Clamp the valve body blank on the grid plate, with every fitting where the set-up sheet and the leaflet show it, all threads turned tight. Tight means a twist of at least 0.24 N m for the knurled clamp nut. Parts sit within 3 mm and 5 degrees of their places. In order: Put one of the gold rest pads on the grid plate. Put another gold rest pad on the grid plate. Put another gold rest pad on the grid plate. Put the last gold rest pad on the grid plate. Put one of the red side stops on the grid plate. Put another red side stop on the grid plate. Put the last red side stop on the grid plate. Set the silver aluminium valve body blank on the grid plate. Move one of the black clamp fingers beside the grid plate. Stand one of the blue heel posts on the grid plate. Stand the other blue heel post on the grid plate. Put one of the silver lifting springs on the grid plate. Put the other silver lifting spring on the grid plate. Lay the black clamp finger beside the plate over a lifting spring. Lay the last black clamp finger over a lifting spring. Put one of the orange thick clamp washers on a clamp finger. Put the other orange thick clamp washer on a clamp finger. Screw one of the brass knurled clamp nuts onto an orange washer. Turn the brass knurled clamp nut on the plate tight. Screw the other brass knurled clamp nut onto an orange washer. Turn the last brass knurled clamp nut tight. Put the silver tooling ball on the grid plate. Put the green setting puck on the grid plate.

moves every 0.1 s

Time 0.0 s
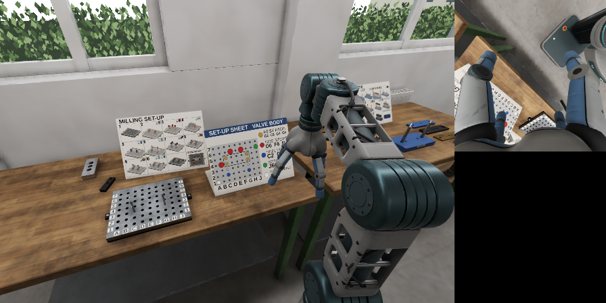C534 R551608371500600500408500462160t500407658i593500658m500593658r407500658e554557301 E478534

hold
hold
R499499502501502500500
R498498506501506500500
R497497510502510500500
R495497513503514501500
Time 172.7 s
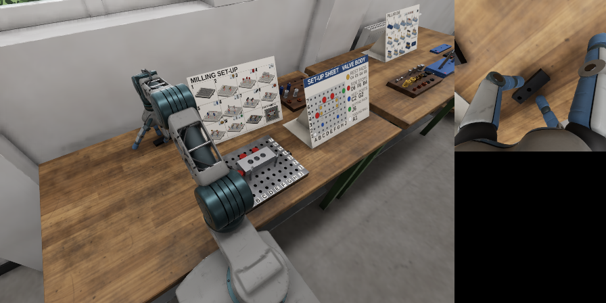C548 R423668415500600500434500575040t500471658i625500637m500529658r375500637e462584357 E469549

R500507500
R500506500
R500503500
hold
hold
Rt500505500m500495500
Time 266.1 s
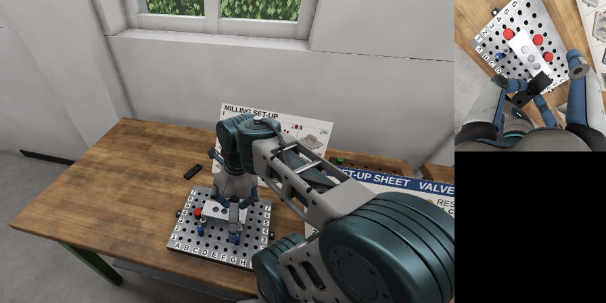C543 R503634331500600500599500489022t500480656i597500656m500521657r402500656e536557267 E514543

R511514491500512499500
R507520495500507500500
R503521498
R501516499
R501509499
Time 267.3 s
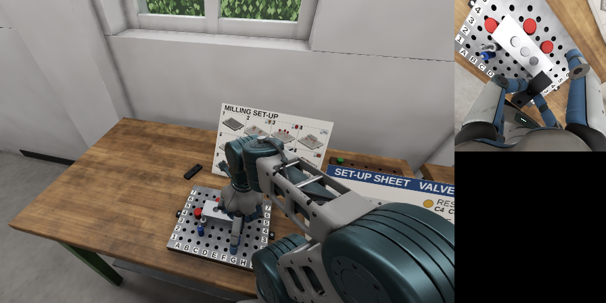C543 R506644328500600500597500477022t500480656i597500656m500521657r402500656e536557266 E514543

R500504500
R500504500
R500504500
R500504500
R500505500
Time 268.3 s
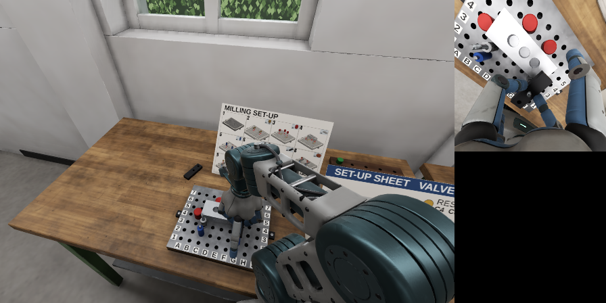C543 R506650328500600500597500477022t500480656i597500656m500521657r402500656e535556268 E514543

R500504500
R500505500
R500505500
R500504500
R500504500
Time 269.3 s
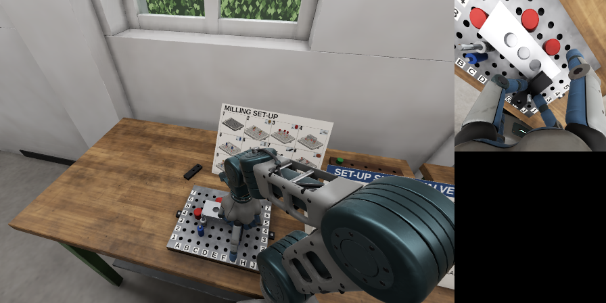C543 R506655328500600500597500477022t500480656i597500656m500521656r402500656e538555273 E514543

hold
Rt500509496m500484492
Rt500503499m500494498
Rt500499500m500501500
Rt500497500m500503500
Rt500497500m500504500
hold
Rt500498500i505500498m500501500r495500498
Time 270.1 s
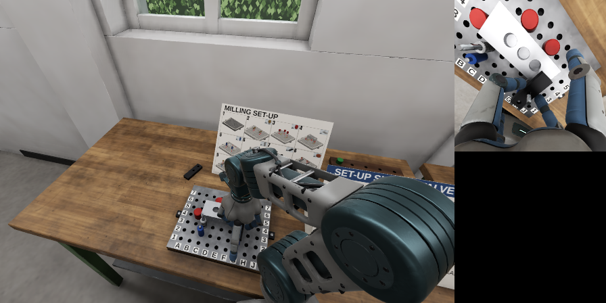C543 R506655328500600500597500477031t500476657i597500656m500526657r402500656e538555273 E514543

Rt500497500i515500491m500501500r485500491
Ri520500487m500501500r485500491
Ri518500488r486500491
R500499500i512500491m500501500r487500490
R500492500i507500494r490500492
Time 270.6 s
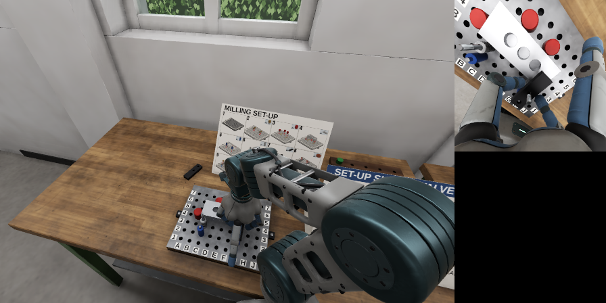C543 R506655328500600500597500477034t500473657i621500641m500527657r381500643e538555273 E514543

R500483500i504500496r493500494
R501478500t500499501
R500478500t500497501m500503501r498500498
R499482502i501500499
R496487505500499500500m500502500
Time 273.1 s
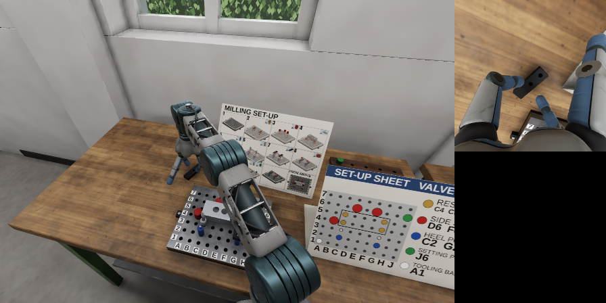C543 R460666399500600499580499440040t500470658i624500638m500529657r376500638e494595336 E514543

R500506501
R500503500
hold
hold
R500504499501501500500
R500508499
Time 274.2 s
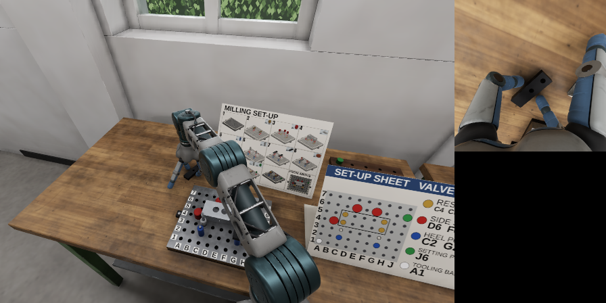C543 R459672399500600500579500439040t500470658i624500638m500529657r376500638e494596336 E514543

hold
hold
Rt500506500m500495500
hold
Rt500506500m500495500
Rt500506500m500495500
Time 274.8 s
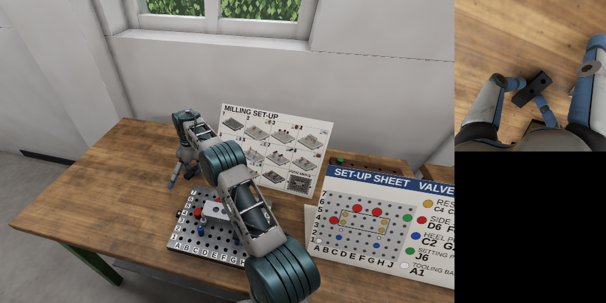C543 R459672399500600500579500439030t500476658i624500638m500525658r376500638e494596336 E514543

Rt500506500m500495500
Rt500506500m500495500
Rt500504497m500494497
Rt500509494i497500502m500485492r503500502
Rt500514491i494500505m500478487r506500505
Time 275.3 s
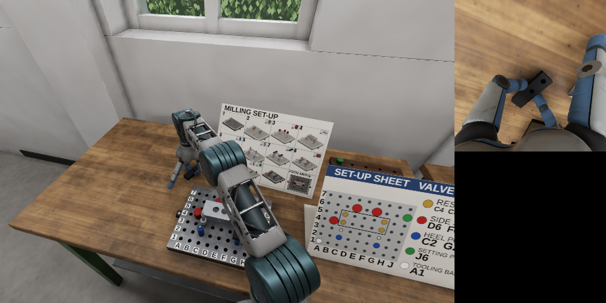C543 R459672399500600500579500439023t500480657i623500639m500522657r377500639e494596336 E514543

Rt500515492i493500506m500478488r507500506
Ri493500505r507500505
Ri493500505r507500505
Ri493500505r507500505
Ri493500505r507500505
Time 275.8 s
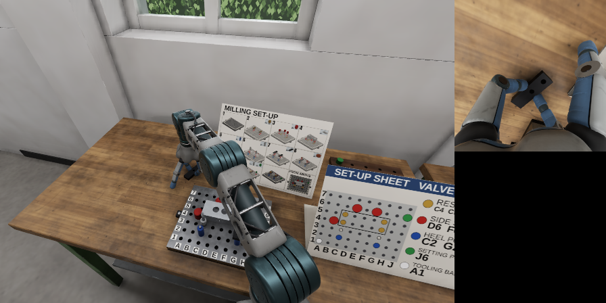C543 R459672399500600500579500439022t500480657i613500647m500521657r387500647e493596336 E514543

Ri493500505r507500505
R500498500i493500504r507500504
R500492500i493500504r507500504
R500486499
R501484497500495500500t500514493i494500503r506500503
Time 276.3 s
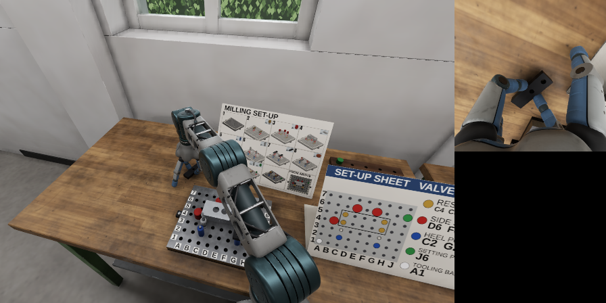C543 R459670399500600500579500439022t500480657i603500653m500521657r397500653e494595336 E514543

R501484494500490500500
R502483491501484500500
R503482487501479500500
R503480484500475499500
R503479483500472499500
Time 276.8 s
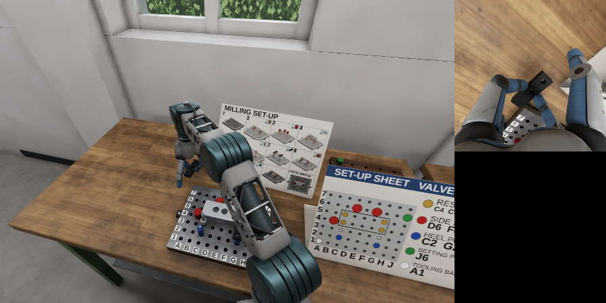C543 R460661393500600501595500467022t500480657i599500655m500521657r401500655e496584331 E514543

R504480483500471499500
R505480482500471500500
R505481481500472500500
R505481481500472500500
R505482480500471499500
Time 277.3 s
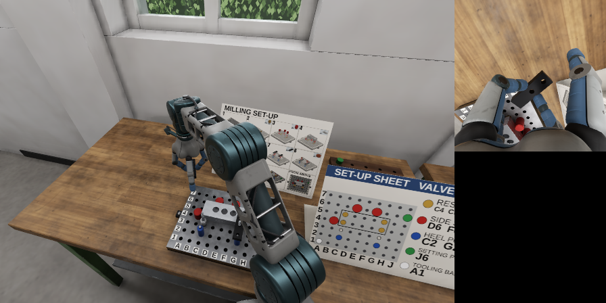C543 R462651384500600502598500521022t500480657i599500655m500521657r401500655e501572322 E514543

R506483480500471499500
R506484479500471500500
R507484479500471500500
R508485479500471500500
R508487478500471500500
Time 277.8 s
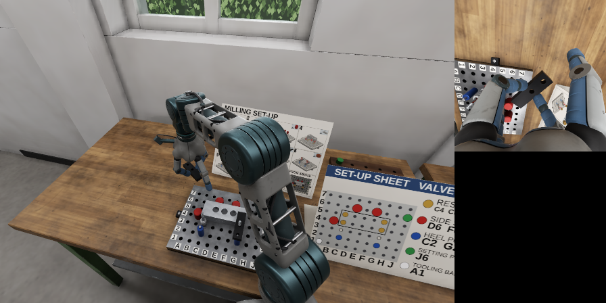C543 R466643373498600503572499569022t500480657i599500655m500521657r401500655e509564313 E514543

R509488478500472500500
R509488478500472500500
R509489479500471499500
R509490479500471499500
R508491479499471499500
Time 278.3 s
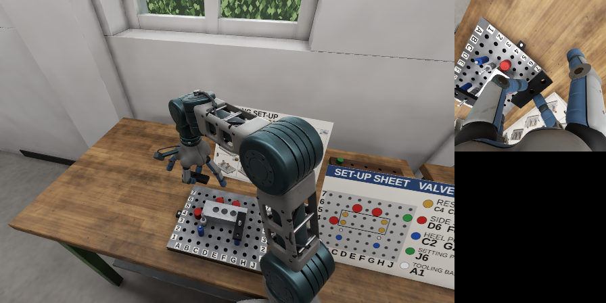C543 R470638362497600503531498595022t500480657i599500655m500521657r401500655e518558304 E514543

R508492480499471499500
R508494480500471498500
R508496480500472498500
R507497481500472499500
R506498482499471499500e514498494
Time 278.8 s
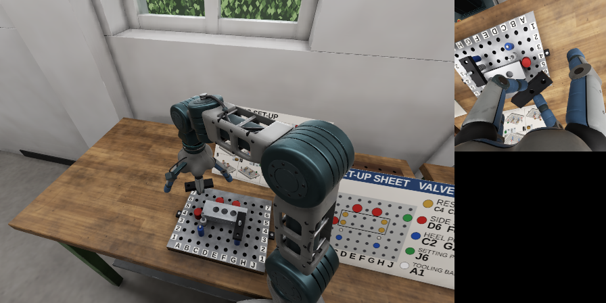C543 R474635350498600502473497596022t500480657i599500655m500521657r401500655e525555298 E514543

R506500483499471499500
R505502484500471499500
R504503484500471499500t500513494i499500500m500478488r501500501
R503504485500472499500
R503506486499472499500
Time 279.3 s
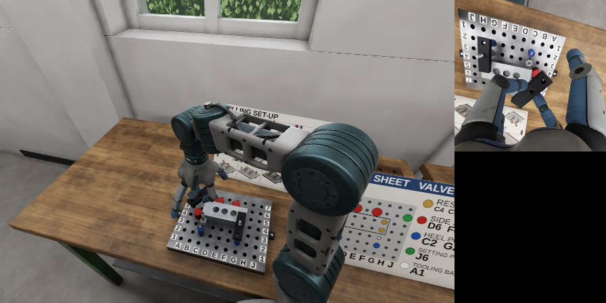C543 R477636342499600501427498568022t500480657i598500656m500521657r402500656e531555295 E514543

R502507487499473499500
R501506489500476499500r499500499
R501505490500480500500
R501505493499484500500
R501505494499487500500r501500500
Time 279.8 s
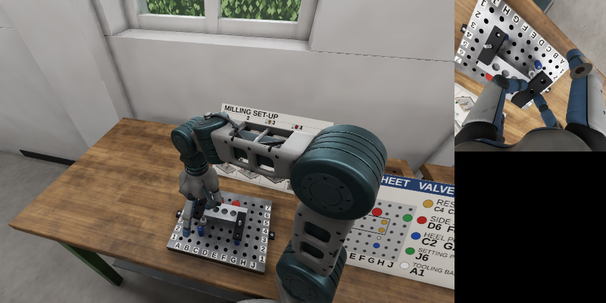C543 R477640336500600500405500532022t500480657i597500655m500521657r402500655e533554294 E514543

R500505496500492500500
R500504498500496500500
R500506499500498500500
R500508500
R500506500
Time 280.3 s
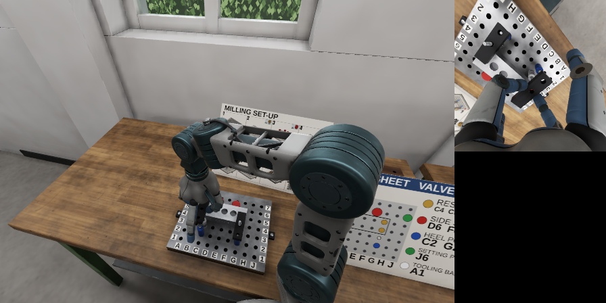C543 R478644335500600500403500523022t500480657i597500655m500521657r403500656e532555294 E514543

R500501500
hold
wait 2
R500500500
R500501500
R501503499
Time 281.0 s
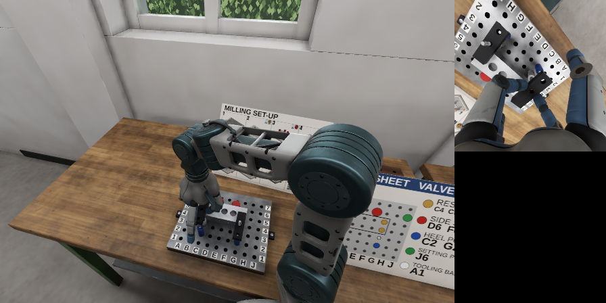C543 R477645335500600500403500524022t500480657i597500655m500521657r403500656e532555294 E514543

R501504499
R500505500
R500505500
R500505500
R500504500
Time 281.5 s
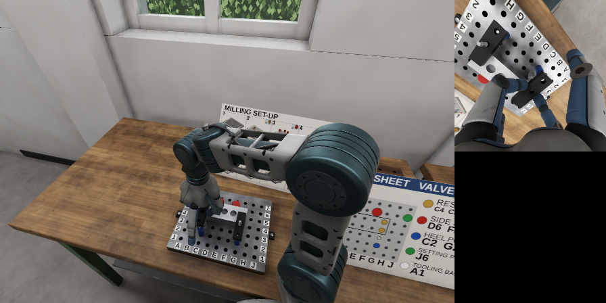C543 R478648335500600500403500524022t500480657i597500655m500521657r403500656e531555295 E514543

R500504500
R500504500
R501505500
R501505500
R500505500
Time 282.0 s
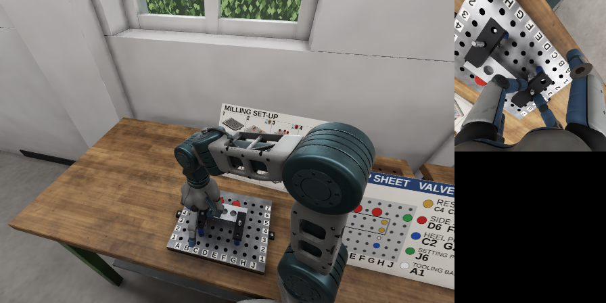C543 R478651335500600500403500524022t500480657i597500655m500521657r403500656e530555296 E514543

R500504500
R500504500
R500504500
R500505500
R500505500
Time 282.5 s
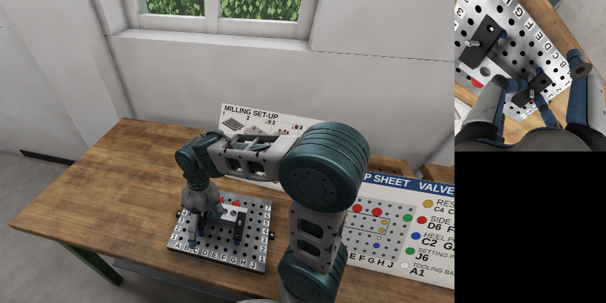C543 R477654335500600500403500524022t500480657i597500655m500521657r403500656e529555297 E514543

R500505500
R500504500
hold
R501500500
hold
hold
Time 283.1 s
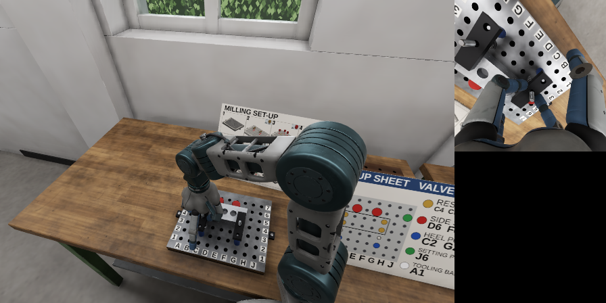C543 R478655335500600500403500524023t500480657i597500655m500522657r403500656e529556297 E514543

Rt500507497m500488494
Rt500499500m500499500
Rt500498500m500502500
R500501500t500496500m500504500
Rt500496500
Ri502500499r498500499
Rt500497500i512500494r488500494
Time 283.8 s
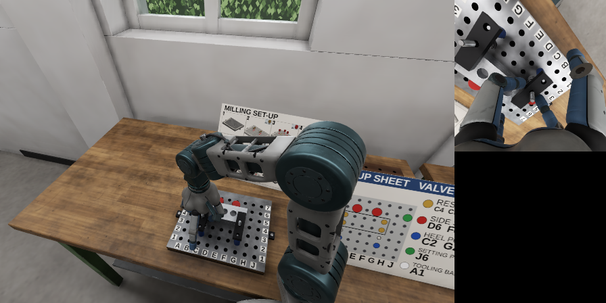C543 R478656335500600500403500524032t500475657i599500655m500526657r402500655e529556297 E514543

Ri515500492m500501500r482500490
Ri518500489r483500489
Ri514500490m500501500r487500490
R500495500i511500491r490500492
R500487500i507500494r493500494
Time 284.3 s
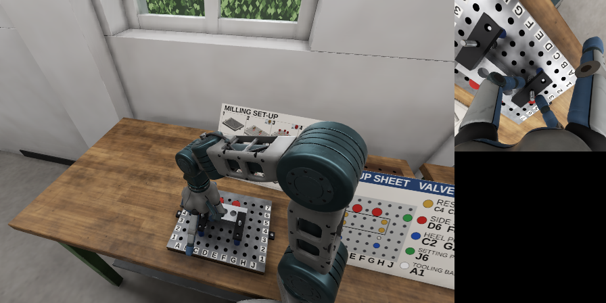C543 R478654335500600500403500524035t500473657i621500641m500527657r379500641e529556297 E514543

R500479500r495500496
R501472499i502500498
R503472500i501500499
R507476502
R512481503
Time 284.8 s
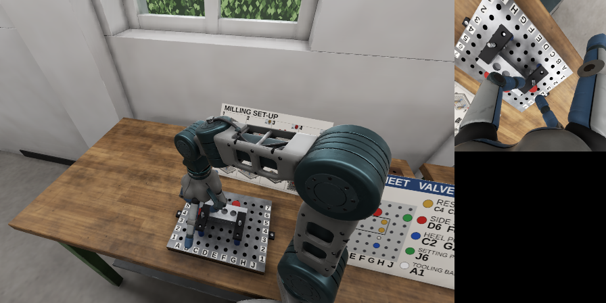C543 R480641335499600500403499524035t500473657i624500638m500527657r376500638e534554293 E514543

R518484504
R519487504
R515492504
R509498502
R505505501
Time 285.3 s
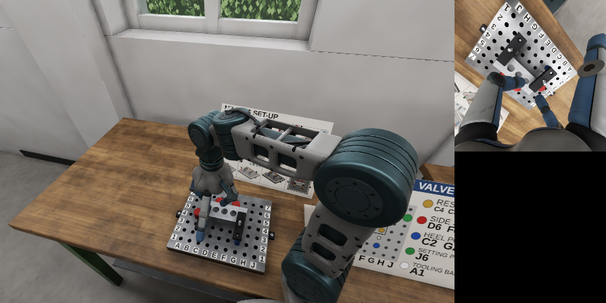C543 R487637337499600500403499524035t500473657i624500638m500527657r376500638e540554291 E514543

R502506500
R501503500
R500501500
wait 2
Rt500496502m500504502
Rt500480506m500519506
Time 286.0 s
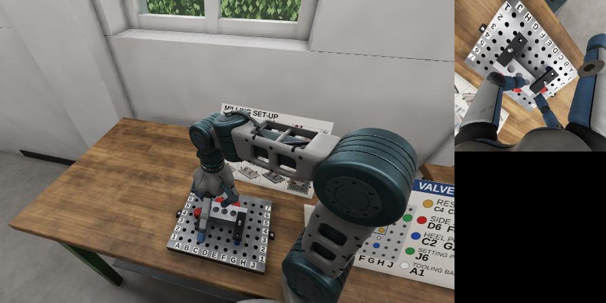C543 R487638337500600500403500524037t500472657i624500638m500528658r376500638e540554291 E514543

Rt500460506m500543506
Rt500447500m500556500
Rt500455494m500548494
hold
hold
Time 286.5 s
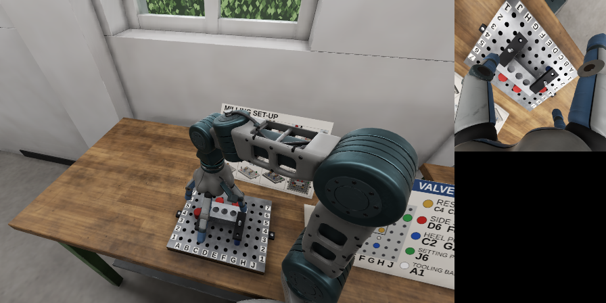C543 R487638337500600500403500524160t500410658i624500638m500589659r376500638e540554291 E514543

hold
Rt500499500
R501499503500498500500t500512500m500488500
R504498507500496500500
R508497514499494500500t500511500m500488500
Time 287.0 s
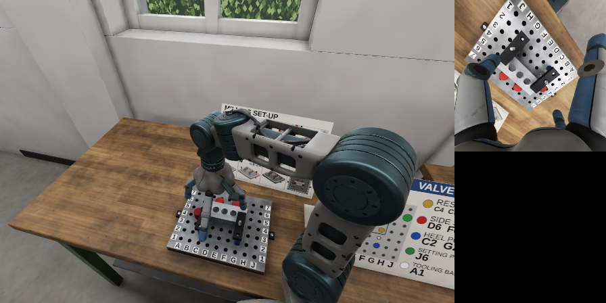C543 R488638338500600500402500521148t500417658i624500638m500584658r376500638e540554292 E514543

R512496522499491500500t500511500m500489500
R516495530499488501500t500512500m500489500
R521494535499485501500t500511500m500489500
R527493538499483501500t500511500m500489500
R531493538500482502500t500511500m500489500
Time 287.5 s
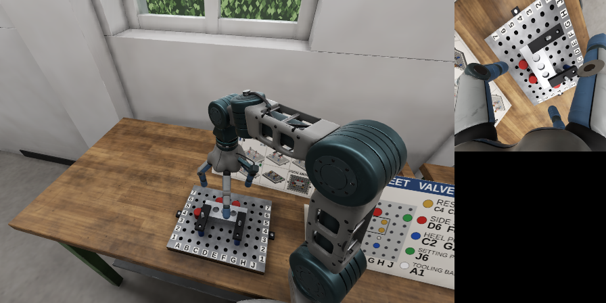C543 R498635354499600497400499496116t500434658i624500638m500568658r376500638e540555299 E514543

R534492536501482502500t500511500m500489500
R538490533503481501500t500511500m500489500
R541489530504482501500t500512500m500489500
R545488525505483501500t500512494m500488499
R549487520506484501500t500513484m500488494
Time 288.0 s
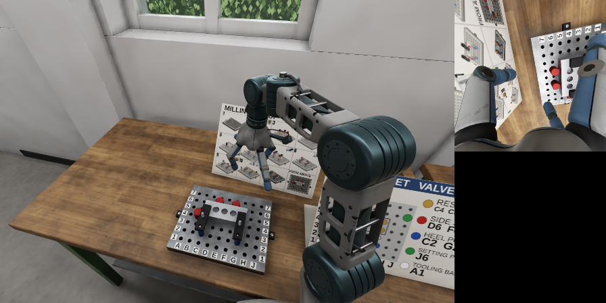C543 R519630372496600500407497463080t500453656i624500638m500552658r376500638e549557305 E514543

R551485516507484501500t500512476m500488485
R552486511507486500500t500512477m500488476
R553487508507488499500t500510486m500488476
R553487504507489499500t500505494m500489483
R554487501506490499500t500504498m500491492
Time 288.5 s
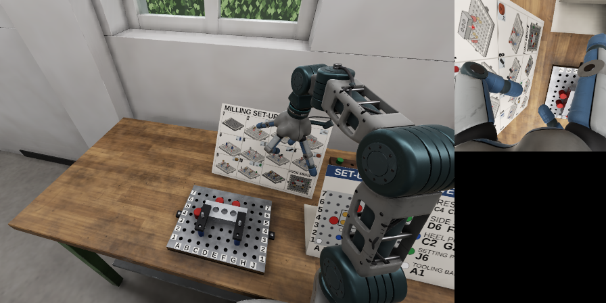C543 R546622378494599512420502440042t500471628i624500638m500532630r376500638e562556299 E514543

R554487499506491498500t500502498i499500501m500501501
R553488497505492498500t500505498i495500504m500499497r503500503
R553489494505493498500t500501500i500500499m500498498r501500500
R554490493504494498500t500501499i499500501m500494496r501500501
R554492491503496498500t500501499i495500504m500493497r504500503
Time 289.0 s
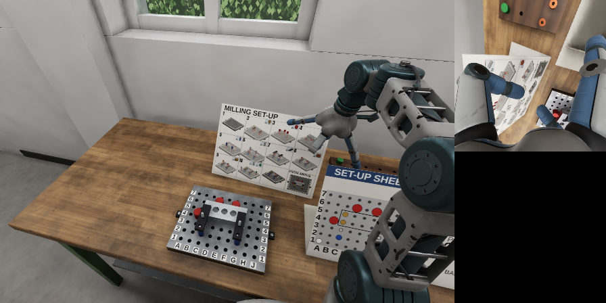C543 R575616376495598520430511429034t500474627i622500639m500527627r377500639e573555292 E514543

R554495490502497497500t500499501i502500499m500499501r499500499
R554498489501498497500
R553501489500499497500
R551507489498500498500
R548514490496502498500r499500499
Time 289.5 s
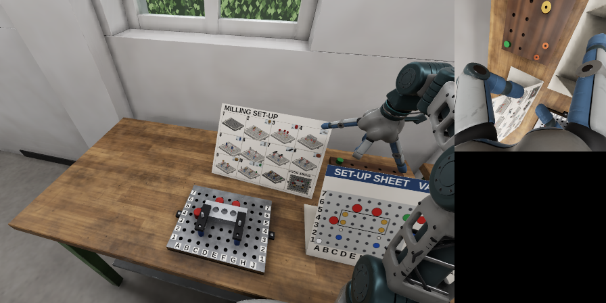C543 R604616370498598521434514426034t500473628i624500638m500526627r377500639e582556289 E514543

R542524493494504497500
R533534496491505497500
R524543498490507498500
R516550501490507498500
R509553502490507497500
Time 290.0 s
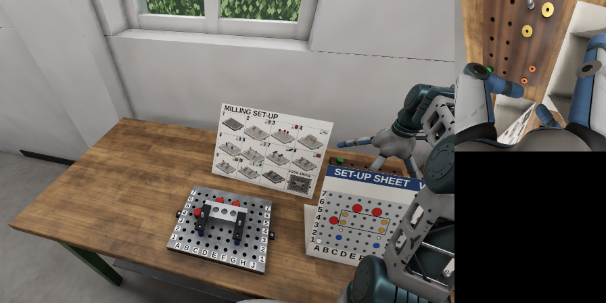C543 R621635367502600505427505432034t500473628i624500638m500526627r376500638e588561300 E514543

R503554503492506497500
R500551503494504498500
R499546502496503498500
R499539502498502498500
R499531501499501499500
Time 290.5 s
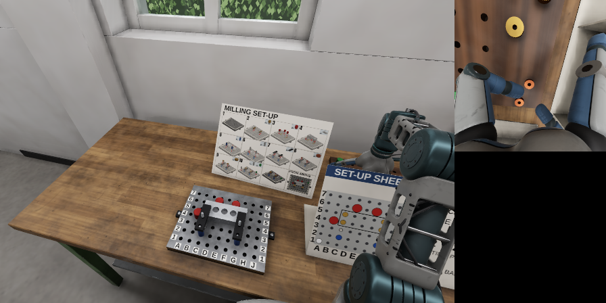C543 R622661368505600494422500437034t500473628i624500638m500526627r376500638e590568312 E514543

R499523500
R499515500
R499508500
R500504500
R500502500
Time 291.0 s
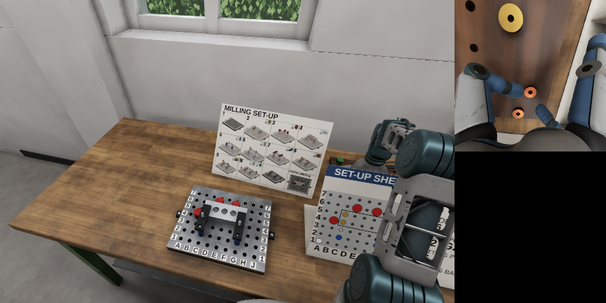C543 R622669368505600494422500437034t500473628i624500638m500526627r376500638e591570314 E514543

hold
R500500500
hold
hold
R500507500
R500513499
